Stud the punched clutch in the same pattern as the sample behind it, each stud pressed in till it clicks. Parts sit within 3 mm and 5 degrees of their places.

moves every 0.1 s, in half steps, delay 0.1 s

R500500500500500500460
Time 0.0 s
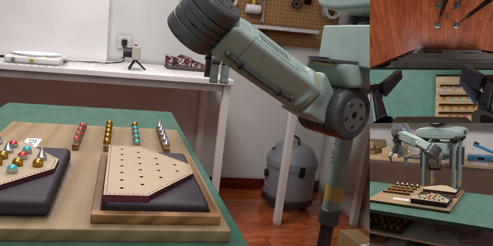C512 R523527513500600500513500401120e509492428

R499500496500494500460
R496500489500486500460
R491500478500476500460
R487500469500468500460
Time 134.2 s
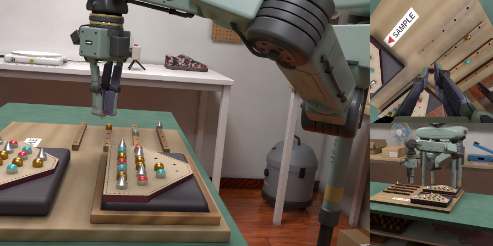C512 R466537445499600500557500582013e536493394

R563502413
R565500413
R563500415
R560500419
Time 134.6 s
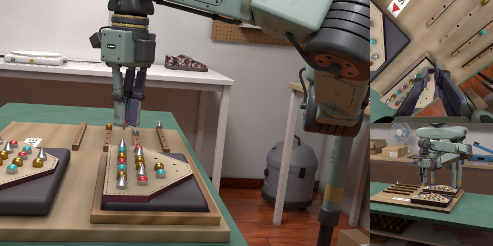C512 R479537427499600500557500582013e554495384

R555502424
R547502437
R539502446
R529502460
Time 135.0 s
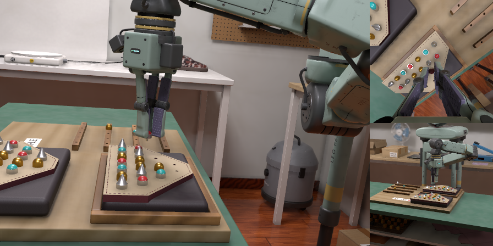C512 R489537414500600500557500582013e570499378

R521502473
R513502484
R506502491
R503502496
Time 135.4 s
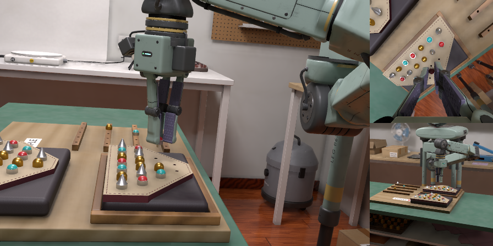C512 R494538407500600500557500582013e576500377

hold
hold
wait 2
R498514500
R500528500
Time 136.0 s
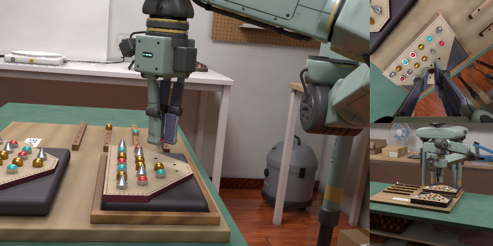C512 R494538407500600500557500582013e576501377

R500534500
R500528498
R500524500
R500522500
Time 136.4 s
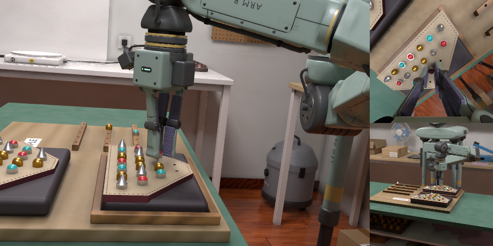C512 R494543407500600500557500582013e577503376

R500520500
R500522500
R500528500
R500530500
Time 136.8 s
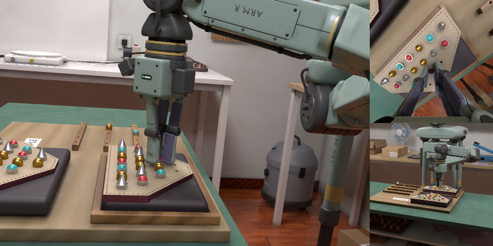C512 R494546407499600500557501582013e577505375

hold
hold
R500512500
R500502500500500500510
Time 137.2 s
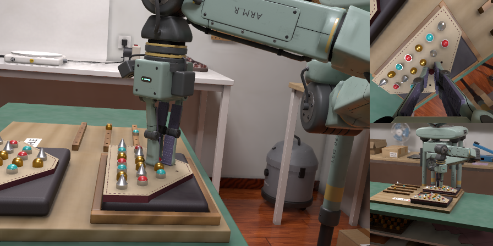C512 R494547407500600500557500582013e577505375

R500500500500500500505
hold
hold
hold
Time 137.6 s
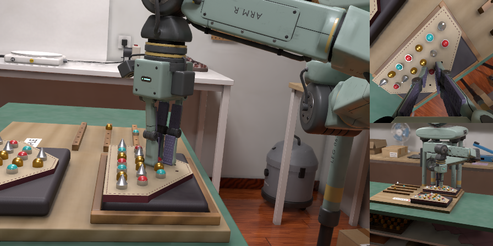C512 R494547407500600500557500582018e577505375

R500500500
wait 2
R500488500
R500474502
R495462515
R493462533500500500508
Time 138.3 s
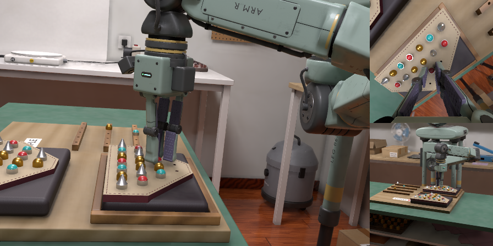C512 R494544407500600500557500582018e577504376

R486474561
R480488584
R476496599
R475500603
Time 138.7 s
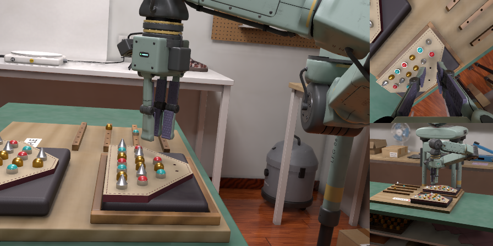C512 R492539418500600500557500582026e570498379

R477500606
R476500608
R475500605e420494533
R475500605e411512534
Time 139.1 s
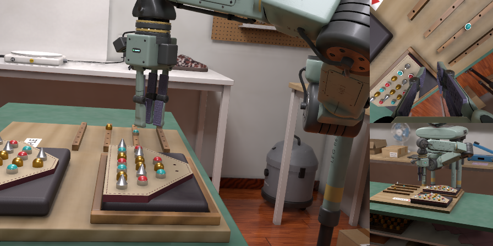C512 R487538438500600499557501582026e556492385

R475504601
R478508594
R483514578502500500500e432518533
R486522562e439532524
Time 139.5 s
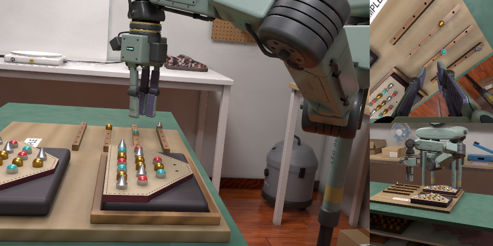C512 R481539461500600499557500582026e539492393

R489526541e459526518
R493522527
R498516512
R499510504
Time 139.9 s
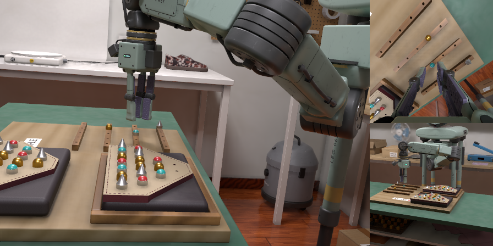C512 R479544471500600500557500582026e529497397

R500506500
hold
hold
hold
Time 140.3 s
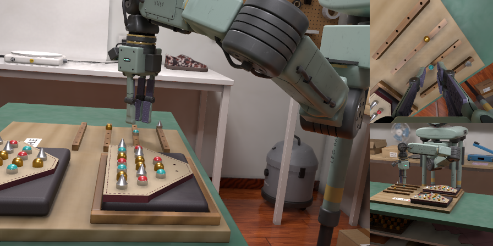C512 R479545472500600500557500582026e529498397

hold
R500512498
R498526498
R498528498
R500524500
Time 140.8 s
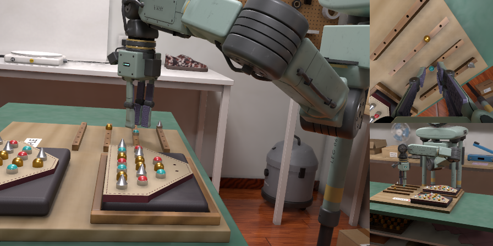C512 R479548471500600500557500582026e529499397

R502516500
R500510500500502500474
hold
R500502500500500500500
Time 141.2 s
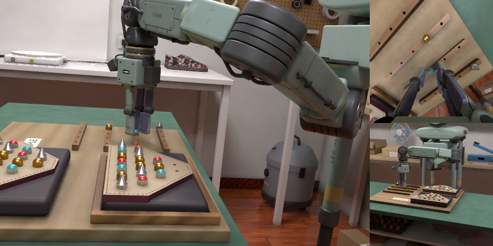C512 R479551471500600500557500582022e529500396

hold
hold
R500488500
R500472498
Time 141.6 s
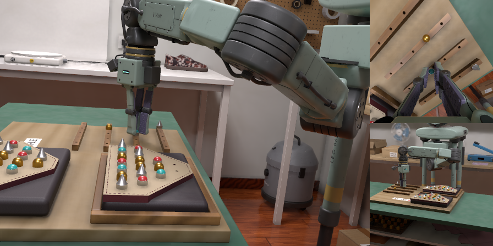C512 R479551471500600500557500582013e529500396

R502454490
R506446475
R513446447
R521456420
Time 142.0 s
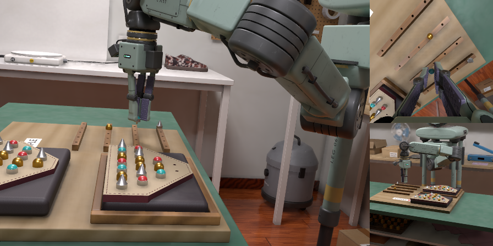C512 R480542468500600500557500582013e531497396

R525474399
R528492391
R529500387
R529502387
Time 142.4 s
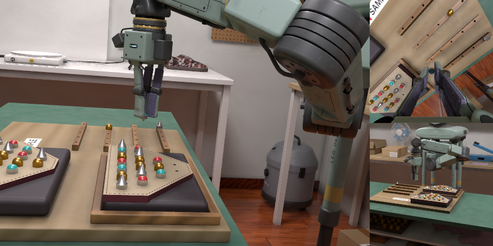C512 R485537447500600501557499582013e545499386

R526502391e586502470
R525502399e583494477
R522500416
R518502430
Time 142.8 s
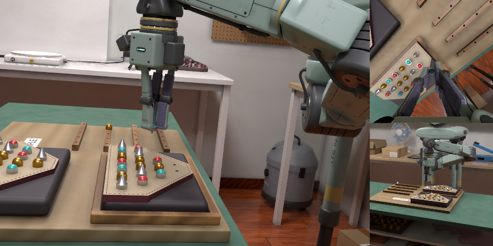C512 R491537425500600501557500582013e562501379

R510502449e537494496
R508502463e536476504
R506502479e524480504
R504504490e512494500
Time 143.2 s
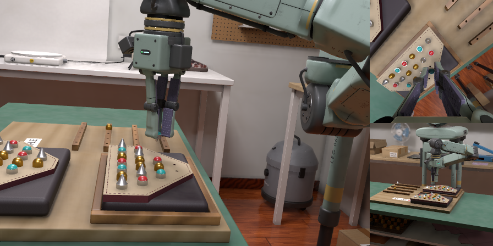C512 R493538415500600500557500582013e571500378

R501502496
hold
hold
R500500500
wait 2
R498514500
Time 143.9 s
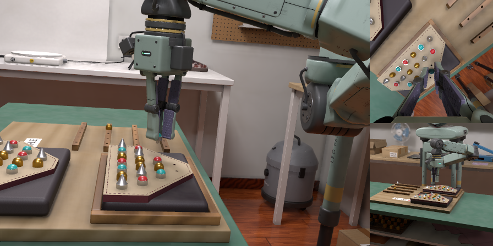C512 R493538414500600500557500582013e573499378

R498528500
R498534500
R500528500
R500524500
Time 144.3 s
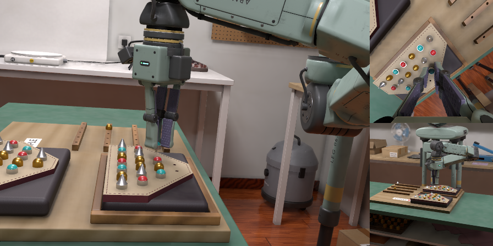C512 R493543414500600500557500582013e573502377

R500520500
R500520500
R500524500
R500528500
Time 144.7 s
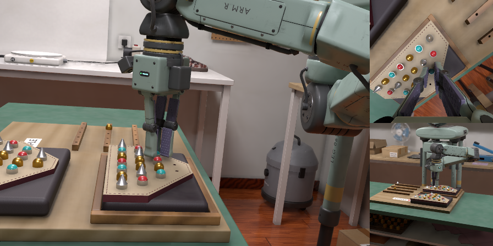C512 R493546414500600500557500582013e573503376

R498528500
R498526500
hold
hold
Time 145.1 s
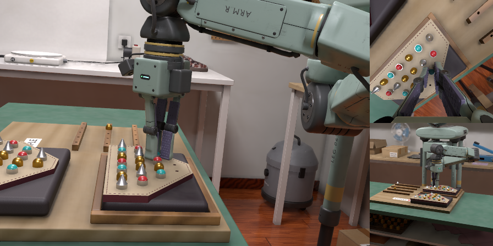C512 R493547414500600500557500582013e573504376

R498512500
R498502500500500500510
R498500502500500500505
hold
R500500502
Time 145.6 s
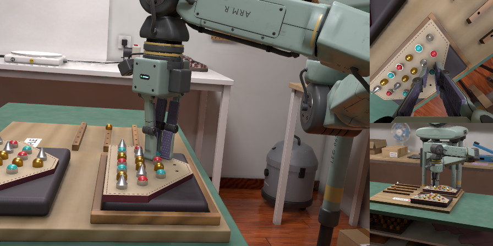C512 R493547414500600500557500582018e573504376

hold
hold
R500488500
R500476502
R494464511
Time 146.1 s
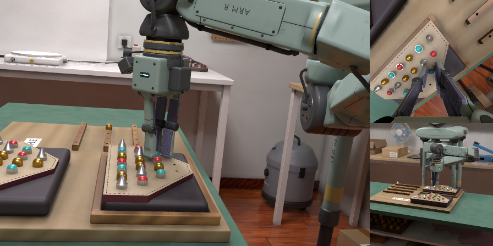C512 R493546414500600500557500582018e573503376

R488462524500500500508
R478472549
R466486571
R459496587
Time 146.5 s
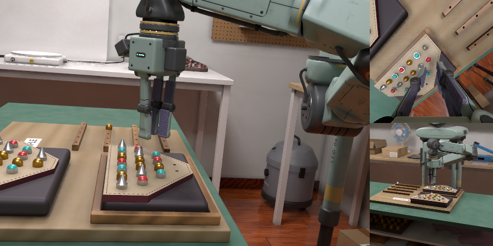C512 R490539421500600500557500582026e569499379

R459500590
R459500591
R456500594
R456500592e417500539
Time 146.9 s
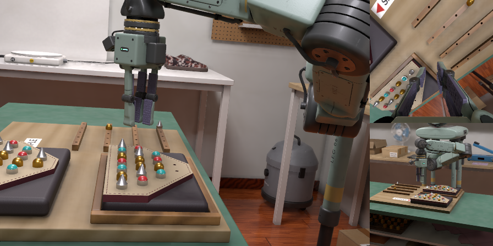C512 R482538438500600500557500582026e553494385

R456500592e410516540
R456500592e415510549
R458502592
R461504587
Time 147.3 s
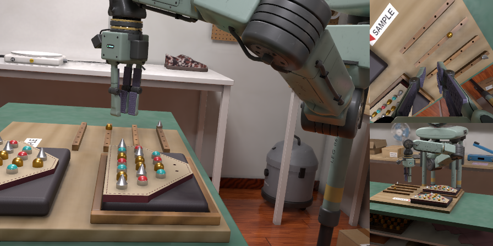C512 R473538457501600500557500582026e535494394

R465510579
R469516568
R475520553
R482522536
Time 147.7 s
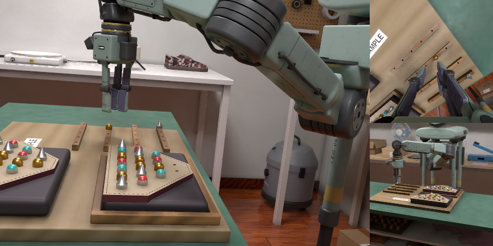C512 R465541475500600500557500582026e523493406

R491522521
R494516509
R497510504
R500504500
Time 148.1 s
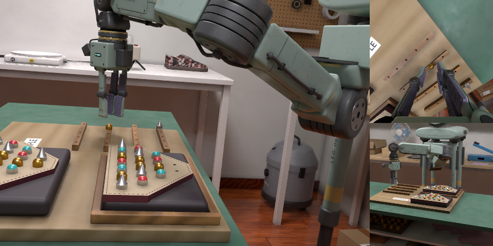C512 R463545479500600500557500582026e519495409

hold
hold
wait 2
R500514500
R500526498
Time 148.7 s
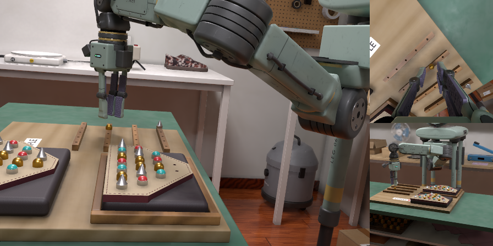C512 R463545479500600500557500582026e519495409

R500530498
R500524500
R500516500
R500508500500500500474
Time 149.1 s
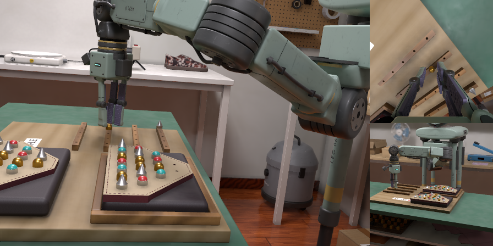C512 R463550479500600500557500582026e518497408

R500504500
hold
R500502500
hold
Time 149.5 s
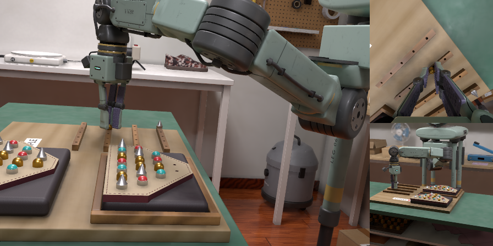C512 R463552479500600500557500582012e518498408

hold
R500488500
R500474500
R505456493
